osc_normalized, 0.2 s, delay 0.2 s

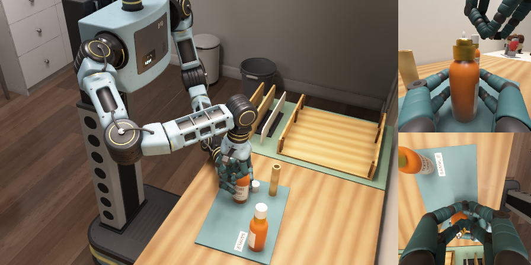R 486 -199 161, -5 0 -100, -100 -1 5, 6, tips 18 -9 129, 19 13 130, -19 4 130, -19 -4 130. L 498 -144 73, 74 -67 0, -67 -74 0, 41, tips 19 28 131, 19 -29 131, -19 -29 130, -19 28 131. Base. Camera 770 -1023 953, -35 72 -60, 90 43 0

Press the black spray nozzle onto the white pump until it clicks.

[0.009, 0.116, -0.034, -0.003, 0.010, 0.161, 1.00, -0.003, -0.002, 0.006, 0.000, 0.000, 0.000, 0.000, 0.000, 0.000, 0.000, 0.000, 0.000, 0.001, 0.002, 0.000, 0.000, 0.000, 0.000, 0.53, 0.000, 0.000, 0.000, 0.000, 0.000, 0.000, 0.000, 0.000, 0.000, 0.000, 0.000, 0.000, 0.000, 0.000, 0.000]
